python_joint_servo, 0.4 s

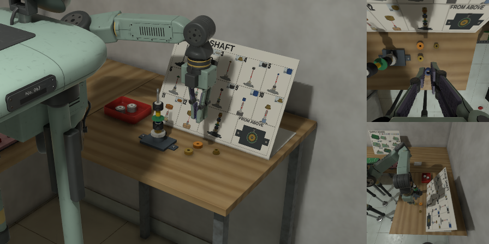R joints -39 109 73 116 66 96 -81, 600 -160 144, 0 -1 -100, 1 -100 1, 12. Torso joints 572. Base. Camera -683 -969 953, 73 49 -48, 56 -83 1
arm.servo_j([-0.688, 1.901, 1.277, 2.018, 1.147, 1.670, -1.412])
arm.gripper.move(0.012)
torso.move(0.572)
base.move(0.000, 0.000, 0.000)

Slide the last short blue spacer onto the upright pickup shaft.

arm.servo_j([-0.842, 1.944, 1.120, 1.958, 1.040, 1.809, -1.278])
arm.gripper.move(0.000)
